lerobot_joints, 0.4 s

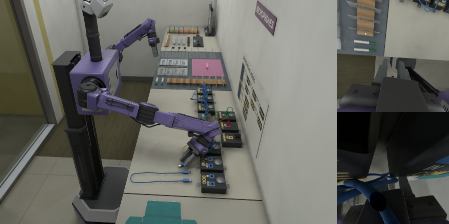R joints 83 18 61 37 -22 -145 43, 527 -328 25, -62 -38 -69, 52 -85 0, 30. L joints 132 117 83 119 -18 -148 67, 310 490 263, 20 -22 -96, -6 -98 21, 28. Torso joints 725. Base. Camera 505 -1312 951, -5 84 -54, 100 6 0
{"right_j1.pos": 83.3, "right_j2.pos": 18.0, "right_j3.pos": 60.8, "right_j4.pos": 37.3, "right_j5.pos": -22.0, "right_j6.pos": -144.8, "right_j7.pos": 42.7, "right_grip.pos": 32, "left_j1.pos": 132.0, "left_j2.pos": 116.7, "left_j3.pos": 82.8, "left_j4.pos": 118.7, "left_j5.pos": -18.5, "left_j6.pos": -148.0, "left_j7.pos": 66.9, "left_grip.pos": 30, "t1.pos": 725.4, "forward.pos": 0.0, "left.pos": 0.0, "turn_left.pos": 0.0}

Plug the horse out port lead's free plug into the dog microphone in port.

{"right_j1.pos": 83.3, "right_j2.pos": 18.1, "right_j3.pos": 60.9, "right_j4.pos": 37.4, "right_j5.pos": -22.1, "right_j6.pos": -144.7, "right_j7.pos": 42.7, "right_grip.pos": 1, "left_j1.pos": 132.0, "left_j2.pos": 116.7, "left_j3.pos": 82.8, "left_j4.pos": 118.7, "left_j5.pos": -18.5, "left_j6.pos": -148.0, "left_j7.pos": 66.9, "left_grip.pos": 30, "t1.pos": 725.4, "forward.pos": 0.0, "left.pos": 0.0, "turn_left.pos": 0.0}
